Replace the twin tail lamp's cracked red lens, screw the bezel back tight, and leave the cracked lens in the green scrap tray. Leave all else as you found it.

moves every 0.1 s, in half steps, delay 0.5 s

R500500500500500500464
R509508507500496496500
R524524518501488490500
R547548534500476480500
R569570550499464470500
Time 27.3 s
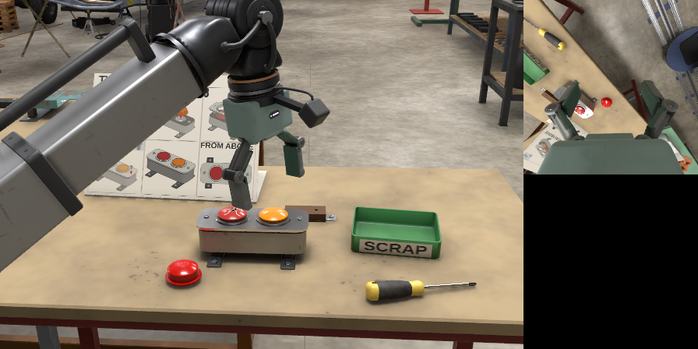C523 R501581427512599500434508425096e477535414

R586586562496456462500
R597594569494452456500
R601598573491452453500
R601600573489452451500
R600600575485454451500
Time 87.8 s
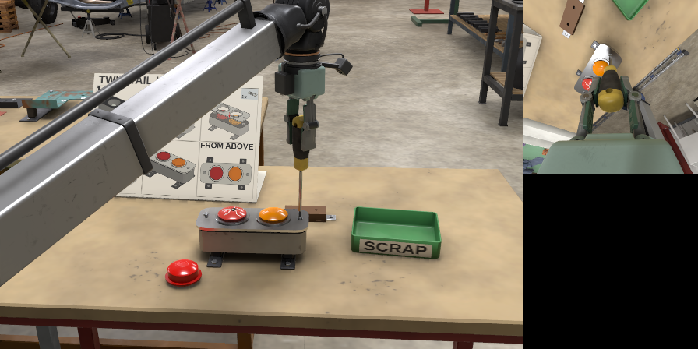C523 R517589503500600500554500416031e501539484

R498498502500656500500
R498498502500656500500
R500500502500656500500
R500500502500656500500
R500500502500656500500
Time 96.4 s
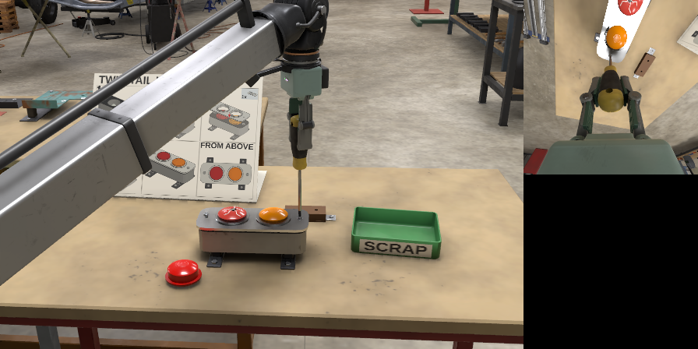C523 R516589503500600500450500587031e501540485

R500506498500342500500
R500506498500342500500
R500506500500342500500
R502506500500342500500
R502506500500342500500
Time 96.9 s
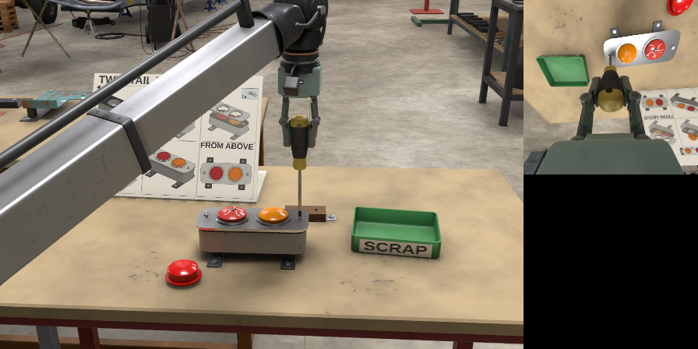C523 R516589503500600500400500496031e501540485

R502506500500342500500
R502506500500342500500
R502506500500350500500
R502506502500390500500
hold
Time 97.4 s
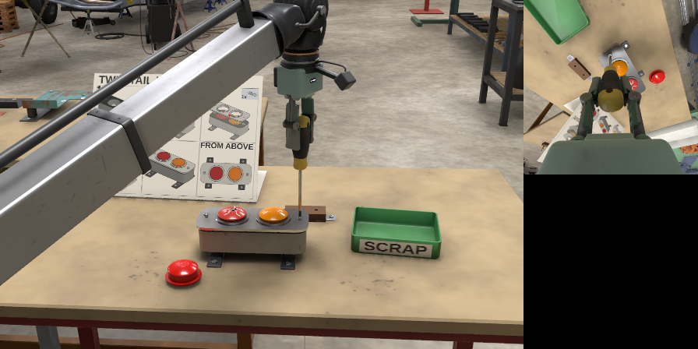C523 R516589503500600500458500409031e501540485

hold
R500506500500492500500
hold
hold
hold
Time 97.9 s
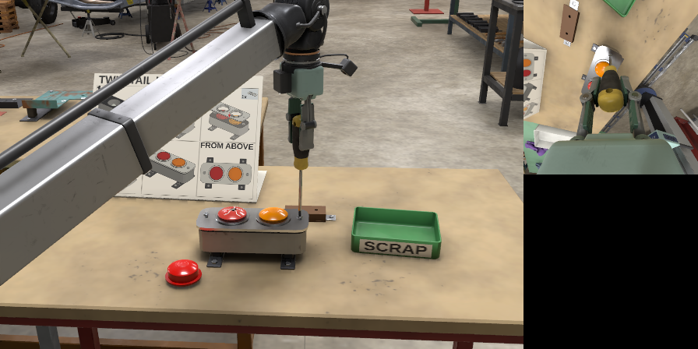C523 R517589502500600500550500414031e501540484

R500498502
R500490502500508500500
R500488500500548500500
R498490500500594500500
R498496498500632500500
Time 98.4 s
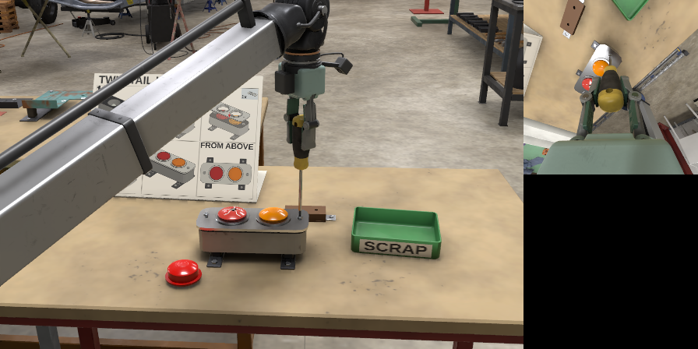C523 R517589502500600500555500417031e501540484

R498500500500648500500
R498500500500654500500
R498498500500654500500
R498498502500656500500
R498498502500656500500
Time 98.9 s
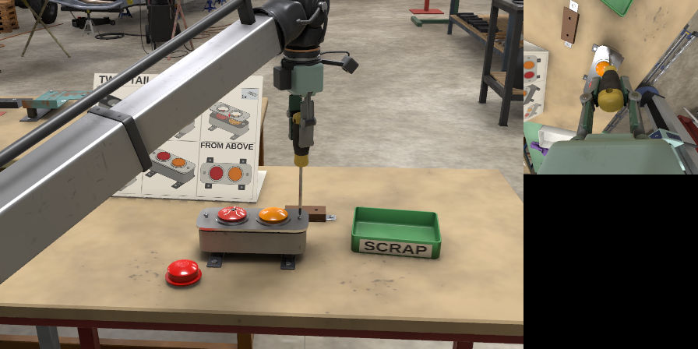C523 R516588502500600500518500402031e501538484

R498500502500656500500
R500500502500656500500
R500500502500656500500
R500500502500656500500
R500500502500656500500
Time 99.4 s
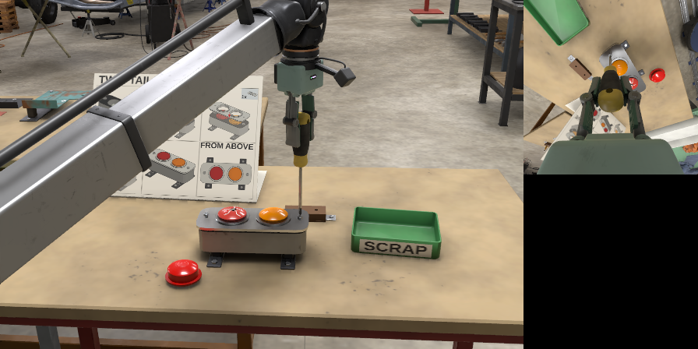C523 R516587503500600500422500438031e500538485

R502500502500656500500
R502500502502656500500
R502500500502654500500
R502500500502654500500
R502498500500656500500
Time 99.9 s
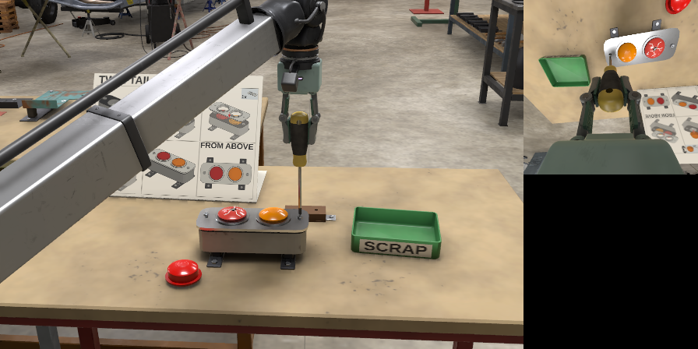C523 R516588503500600500409500541031e500538485

R502498500500656500500
R502498500500656500500
R502500498500656500500
R502502498500648500500
R500508498500608500500
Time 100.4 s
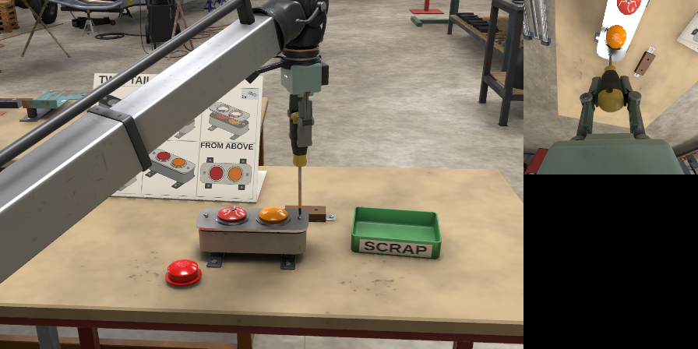C523 R516588503500600500493500600031e501538485

R500514500502552500500
R500514500502474500500
R500508502500410500500
R498506502500368500500
R498506502500350500500
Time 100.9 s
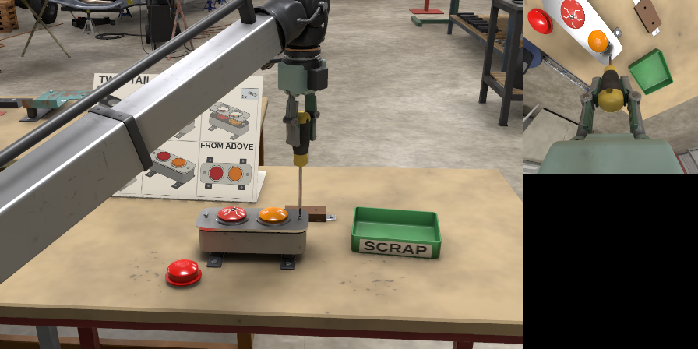C523 R517588503500600500582500557031e501539485

R498506502500344500500
R498506502500344500500
R498506502500342500500
R498506500500342500500
R498506500500342500500
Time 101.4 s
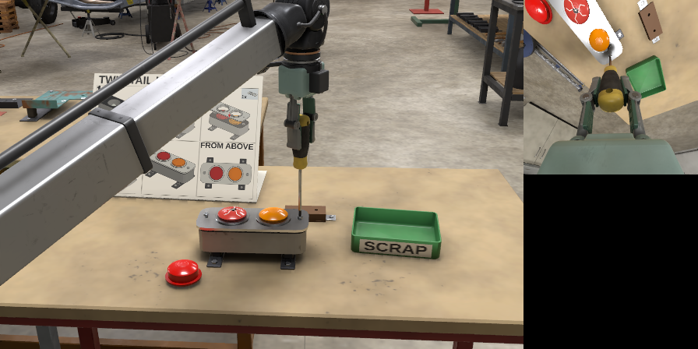C523 R517589503500600500544500590031e501540485

R498506500500342500500
R498506500500342500500
R500506498500342500500
R500506498500342500500
R500506498500342500500
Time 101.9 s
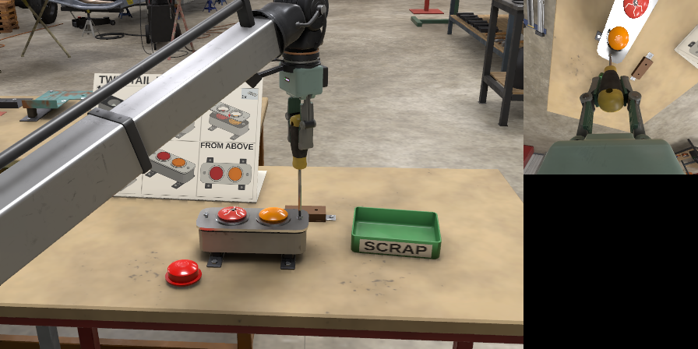C523 R516589503500600500441500581031e501540485

R500506500500342500500
R500506500498342500500
R502506500498342500500
R502506500500342500500
R502506498500342500500
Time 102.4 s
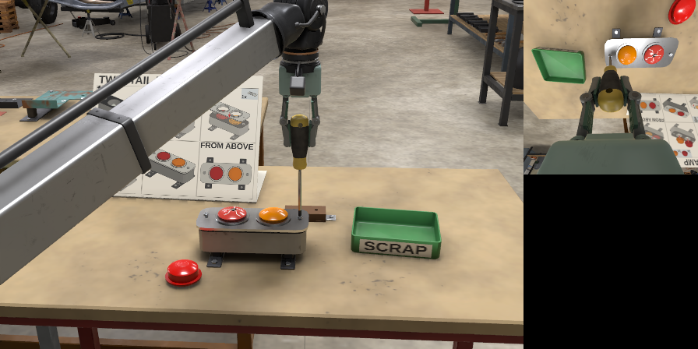C523 R516589503500600500401500485031e500540485

R502506498500342500500
R502506500500342500500
R502506500500350500500
R502506502500390500500
hold
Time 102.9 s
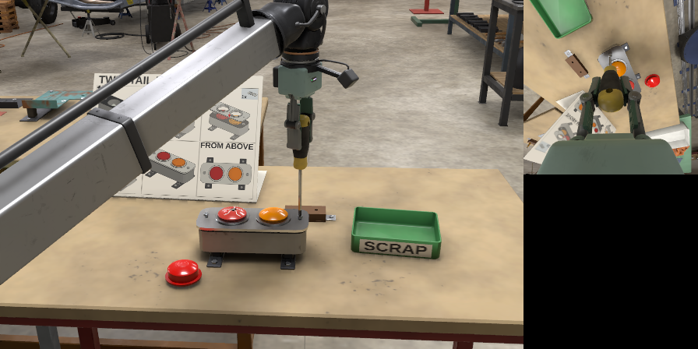C523 R516589503500600500468500405031e501540485

hold
R500506500500492500500
hold
hold
hold
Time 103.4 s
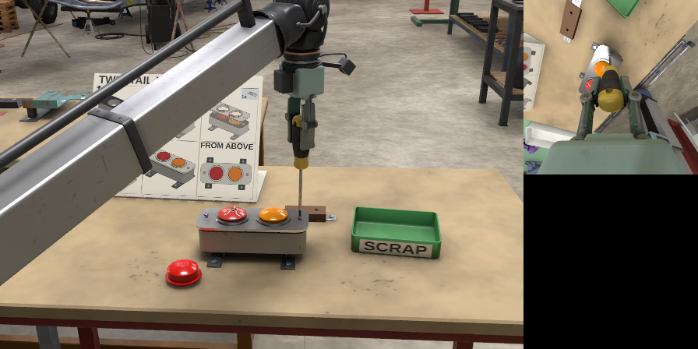C523 R517589502500600500553500415031e501540484

R500498502
R500490502498506500500
R500488502500548500500
R498490500500594500500
R498496498500632500500
R498500500500648500500
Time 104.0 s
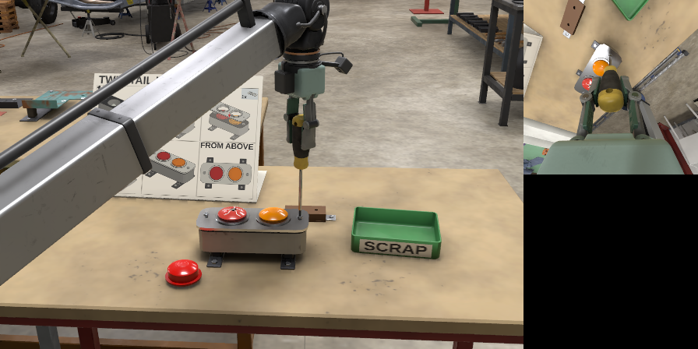C523 R517589502500600501555500417031e501539484

R498500500500654500500
R498498500500656500500
R498498502500656500500
R498498502500656500500
R498500502500656500500
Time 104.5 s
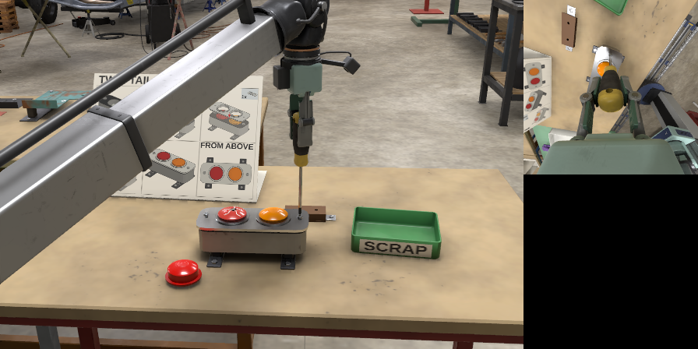C523 R516587503500600500508500400031e501538484

R500500502500656500500
R500500502500656500500
R500500502500656500500
R500500502500656500500
R502500500500654500500
